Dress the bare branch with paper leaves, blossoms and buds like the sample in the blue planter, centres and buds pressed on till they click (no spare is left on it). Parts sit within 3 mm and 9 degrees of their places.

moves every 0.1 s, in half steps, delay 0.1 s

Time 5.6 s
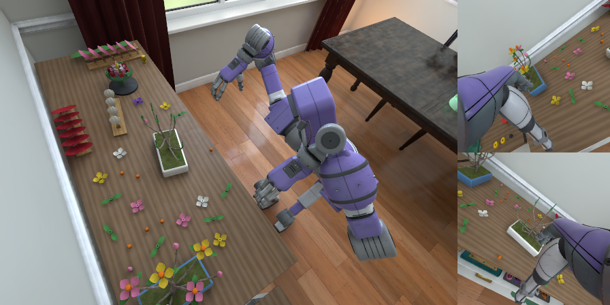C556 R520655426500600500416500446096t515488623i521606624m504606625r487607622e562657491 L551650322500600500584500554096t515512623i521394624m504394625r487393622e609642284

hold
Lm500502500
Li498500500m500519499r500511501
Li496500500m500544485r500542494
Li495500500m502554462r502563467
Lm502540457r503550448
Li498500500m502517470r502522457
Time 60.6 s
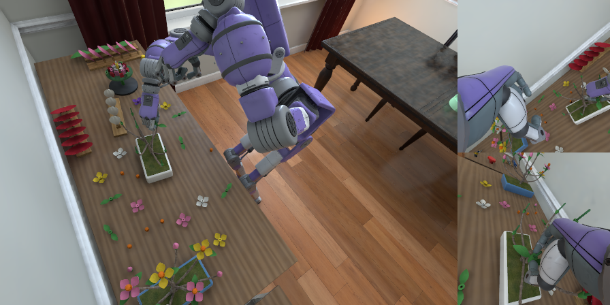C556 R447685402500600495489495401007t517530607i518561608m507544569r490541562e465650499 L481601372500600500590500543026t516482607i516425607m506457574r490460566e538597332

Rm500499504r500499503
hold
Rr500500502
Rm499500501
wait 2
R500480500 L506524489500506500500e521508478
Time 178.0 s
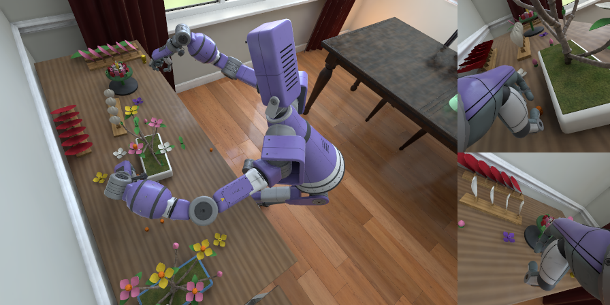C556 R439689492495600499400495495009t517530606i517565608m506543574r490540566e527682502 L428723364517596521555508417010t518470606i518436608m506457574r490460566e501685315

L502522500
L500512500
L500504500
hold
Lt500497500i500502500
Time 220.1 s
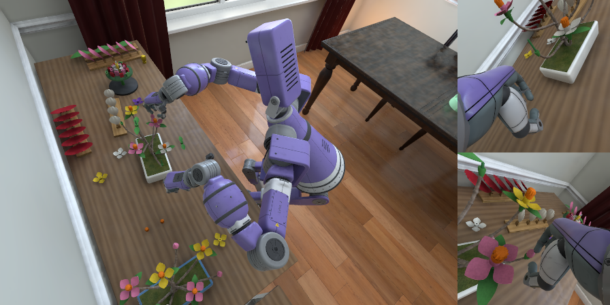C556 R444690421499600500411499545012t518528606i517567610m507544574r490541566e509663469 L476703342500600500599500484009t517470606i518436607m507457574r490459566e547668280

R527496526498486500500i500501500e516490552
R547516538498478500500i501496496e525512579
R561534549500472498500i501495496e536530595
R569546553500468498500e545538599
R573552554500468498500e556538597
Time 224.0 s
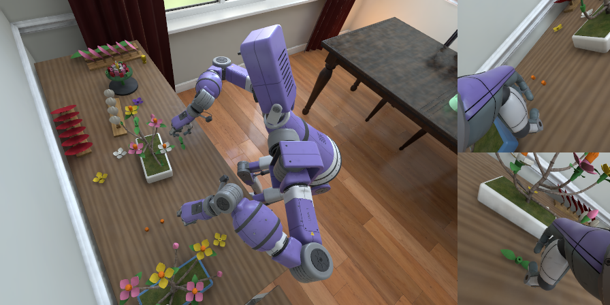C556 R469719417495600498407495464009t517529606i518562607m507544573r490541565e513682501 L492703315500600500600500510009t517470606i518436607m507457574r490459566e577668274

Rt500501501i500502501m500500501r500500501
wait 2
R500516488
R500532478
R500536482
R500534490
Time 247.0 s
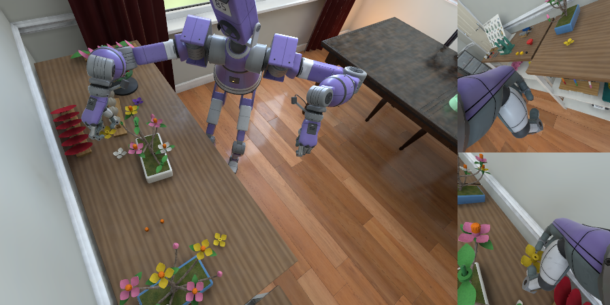C556 R415667377514599491455498411020t517522606i517570608m507543570r490541561e407658468 L590680379500600500515500599009t517470606i518436607m507457574r490459566e651646451

R576434526504516503500
R577450522505514505500
R574468519505514505500e517470458
R555494511505510505500e508474479
R531510506503506505500e504480493
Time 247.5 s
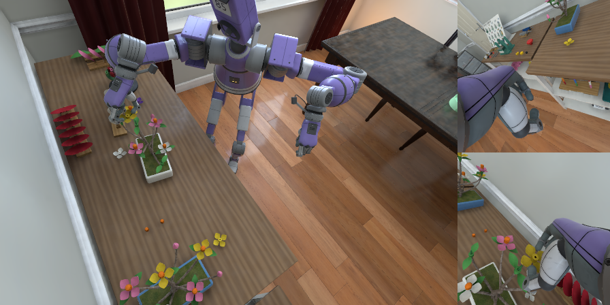C556 R434653383508599492442498418020t517522606i517570608m507543570r490541561e410651458 L590680379500600500515500599009t517470606i518436607m507457574r490459566e651646451

R514512503
R504506501502500500500
hold
hold
R502504500498500491500
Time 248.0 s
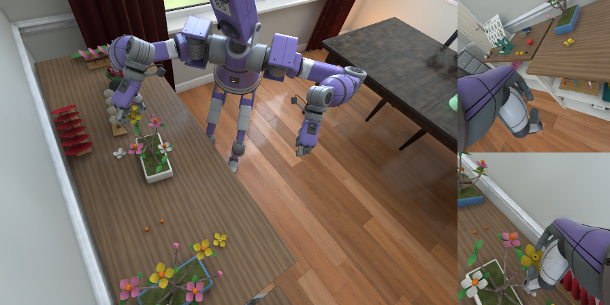C556 R437655384506600493441498419020t517522606i517570608m507543570r490541561e410649457 L590680379500600500515500599009t517470606i518436607m507457574r490459566e651646451

R502506500495500483500
R500506500
R498506500499500496500
R500510498
R500514500
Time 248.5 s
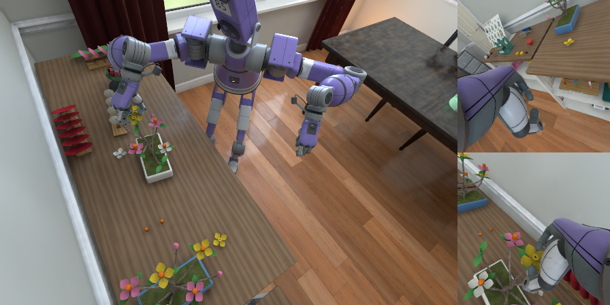C556 R437657383514599491441501419020t517522606i517570608m507543570r490541561e409650460 L590680379500600500515500599009t517470606i518436607m507457574r490459566e651646451

hold
R500504500
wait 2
R500502500
R500506500
R500510500
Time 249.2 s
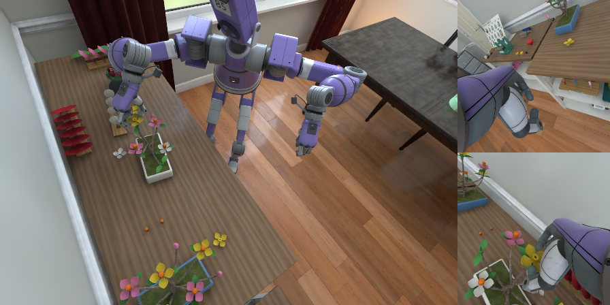C556 R437659383514599491441501419020t517522606i517570608m507543570r490541561e409651461 L590680379500600500515500599009t517470606i518436607m507457574r490459566e651646451

R500514500
R500514500
R500512500i500498500
Ri500499500
R500502500t500499500i500501500
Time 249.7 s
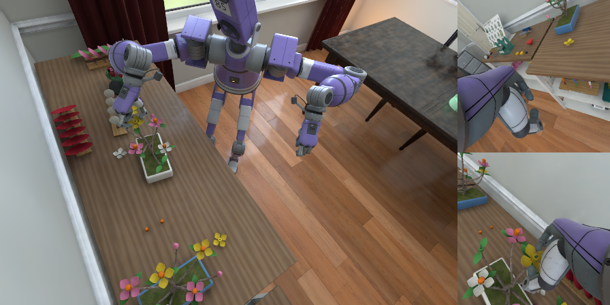C556 R437662383514599491441501419020t517522606i517570608m507543570r490541561e409653462 L590680379500600500515500599009t517470606i518436607m507457574r490459566e651646451

Rt500498500i500502500
Rt500497500i500503500
Rt499496500i499505500m500500501r500500501
Rt499498500m500500503r500499502
Rr500499503
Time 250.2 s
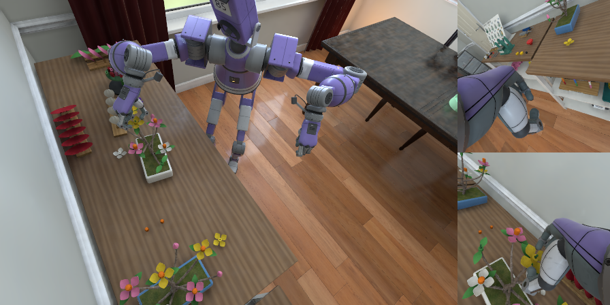C556 R437662383514599491441501419025t516519606i517574608m507543570r490541562e409653462 L590680379500600500515500599009t517470606i518436607m507457574r490459566e651646451

Rm500500503r500500503
Rr500500502
Ri500499499
Rr500500501
hold
R500498500
R500482500
R497466504
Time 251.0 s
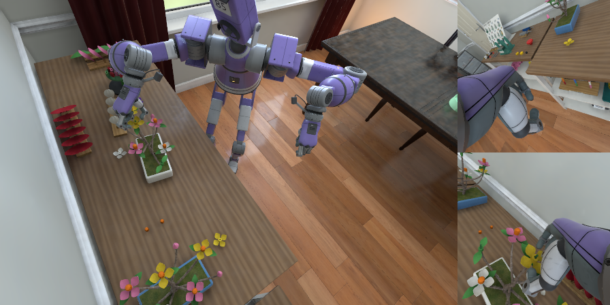C556 R437662383514599491441501419026t516518606i516575607m507543574r490540566e409653462 L590680379500600500515500599009t517470606i518436607m507457574r490459566e651646451

R488466520501496504500
R474476538503490507500
R457486559505486507500
R447494571505482507500
R453500562505484505500
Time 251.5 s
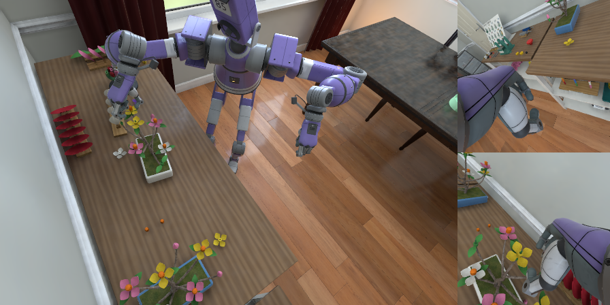C556 R432655391511599494446500416026t516518606i516575607m507543574r490540566e406650468 L590680379500600500515500599009t517470606i518436607m507457574r490459566e651646451

R467502544504488503500
R483500523502494502500
R494500509
hold
hold
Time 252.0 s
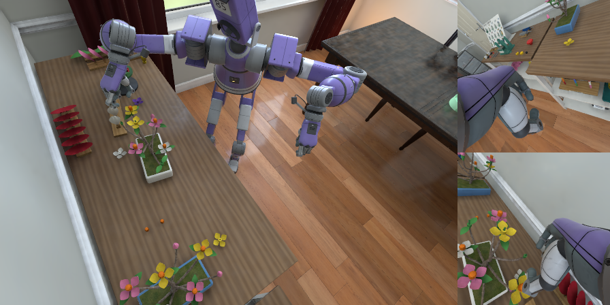C556 R424655402508600497454500411026t516518606i516575607m507543574r490540566e403649482 L590680379500600500515500599009t517470606i518436607m507457574r490459566e651646451

B500500499
B502503493
B505509481
B508515468
B511520456
B514524444
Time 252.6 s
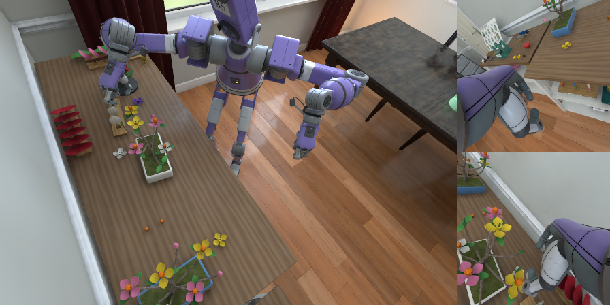C556 R421655405508600496450501414026t516518606i516575607m507543574r490540566e405649486 L586680373500600500520500598009t517470606i518436607m507457574r490459566e651646442

B516527436
B517530430
R500500498 B519532426
B519531427
B519530428
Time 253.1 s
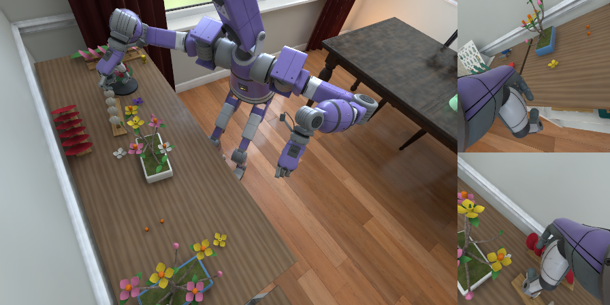C556 R414655423507600494430501429026t516518606i516575607m507543574r490540566e418649505 L566680352500600500544500590009t517470606i518436607m507457574r490459566e645646403

B518529431
B516527437
B513523447
B510518458
B507513470
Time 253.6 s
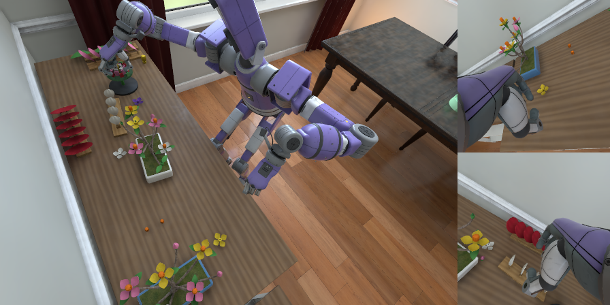C556 R410655441505600493415501448026t516518606i516575607m507543574r490540566e434649520 L541680335500600500564500577009t517470606i518436607m507457574r490459566e629646366

B504507484
hold
hold
hold
hold
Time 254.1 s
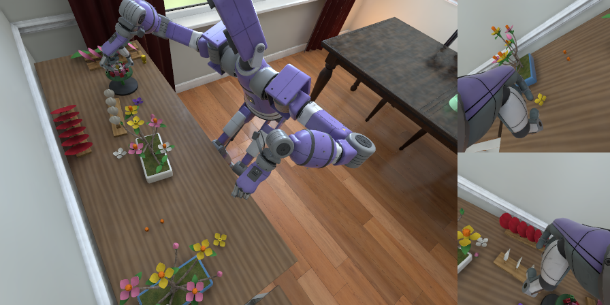C556 R410655446505600493412501453026t516518606i516575607m507543574r490540566e438649523 L534680332500600500569500573009t517470606i518436607m507457574r490459566e624646358

hold
hold
hold
R492520488500492502500
R485542474499484504500
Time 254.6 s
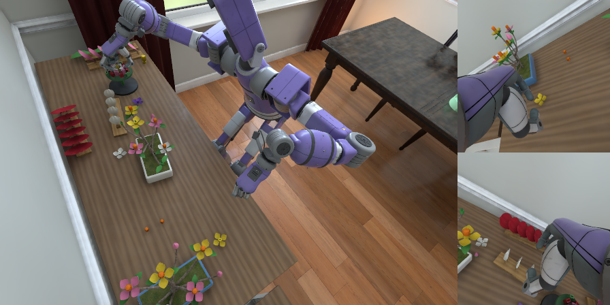C556 R409655446504600493412500452026t516518606i516575607m507543574r490540566e438649523 L534680333500600500569500573009t517470606i518436607m507457574r490459566e625646358

R479562463499476506500
R479574455498472508500
R482582447496468509500
R487582442496466509500
R496580440494468509500
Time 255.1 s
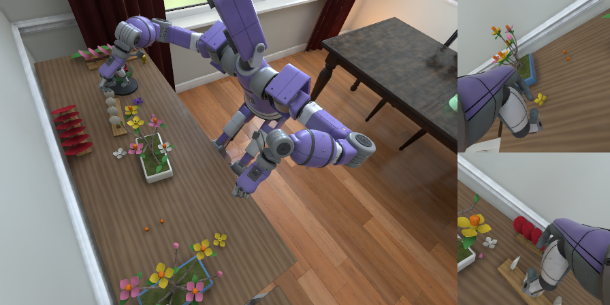C556 R404674434500600492427495432026t516518606i516575607m507543574r490540566e438654523 L534680332500600500569500573009t517470606i518436607m507457574r490459566e625646358

R502582439494468509500t501503500i500498500
R506580440494466509500t502508500i501492501
R512580439494466507500t500503500i500499500e495530476
R516580440494468507500t500501500i500499500m500500498r500500498
R519576445493468507500t500500499i500496500m500500501r500499500
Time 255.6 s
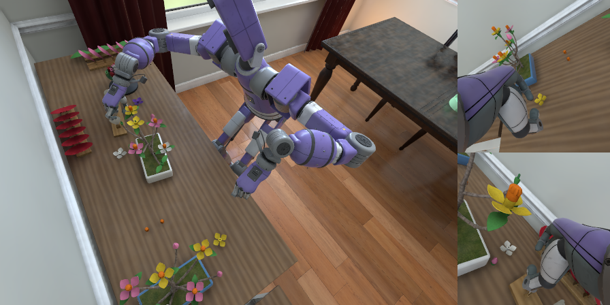C556 R406696417496599487452487413019t517523606i517571608m507543574r490540566e437663517 L534680332500600500569500573009t517470606i518436607m507457574r490459566e625646358

R522578453491470506500t501501500i501495500r500500501
R518578461491472506500t501504500i501495500r500500501
R511564476493476507500
R506548489495484505500t500504500
R503526496498492502500
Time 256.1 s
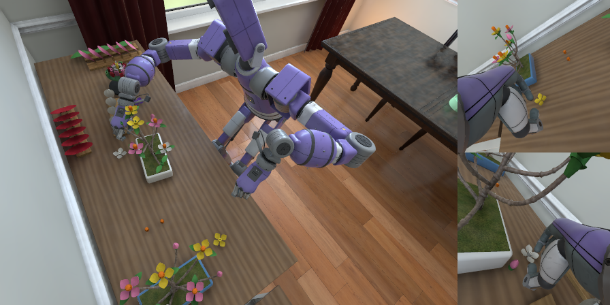C556 R410715407495598479477478405013t517526606i518566608m507543575r490540566e437672511 L534680332500600500569500573009t517470606i518436607m507457574r490459566e625646358

Rt500499499i500498499m500500498r500500499
Rt500499500i499500500m499500500r501500500
Ri500499500m499500500r500500499
R502502500t500502500i500498500m500500498r500500498
R511514494t500501500i500499500m500501500r499500500
R520528490t500501500i500501500m500500501r500500501
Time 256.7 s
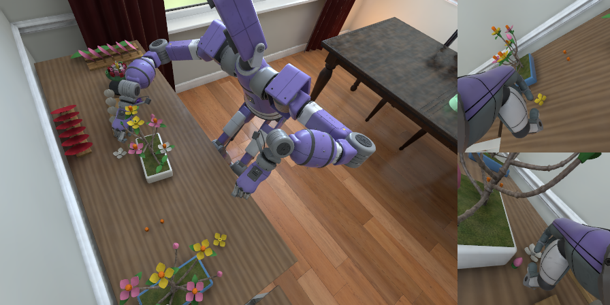C556 R410718406495597478479478405012t517527606i518564607m506543573r490540565e438674511 L534680332500600500569500573009t517470606i518436607m507457574r490459566e625646358

R518536491
R509536496
R502530498
R502522500
R500512500
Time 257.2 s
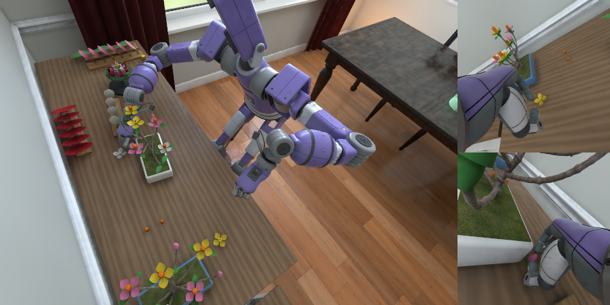C556 R414726405495597478479478405011t517528606i518565607m506543574r490540566e439678510 L534680332500600500569500573009t517470606i518436607m507457574r490459566e625646358

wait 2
Rt500503500i500498500
Rt500501500i500499500
Rt500503499i500497499m500500498r500500499
Rt500503500i500496500m500501500r500500501
Rt500501500i500498500r499500500
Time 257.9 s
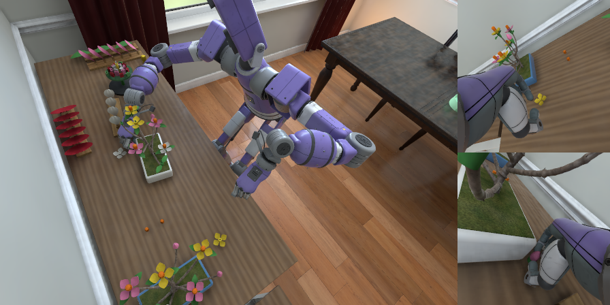C556 R414727405495597478479478405008t517531606i518563607m506543573r490540565e439678510 L534680332500600500569500573009t517470606i518436607m507457574r490459566e625646358

Rm500500501r500500501
Ri500499500
Rt501502499i501496499m500500498r500500498
Rt501504498i501495498m500500497r500500497
Rm500500497r500500497
Rt500505498i500496498m500500497r500500497
Rm500500497r500500497
